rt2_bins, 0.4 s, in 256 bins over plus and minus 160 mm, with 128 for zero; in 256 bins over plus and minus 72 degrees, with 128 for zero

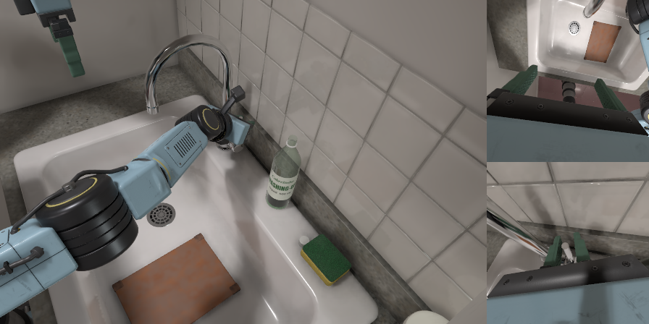R 740 20 126, 78 32 -54, 38 -92 1, 23. L 409 106 371, 0 0 -100, 0 -100 0, 110. Camera 365 -490 709, 39 52 -76, 84 -53 7

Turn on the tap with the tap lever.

0 128 128 128 128 127 128 255 128 128 128 128 128 128 0
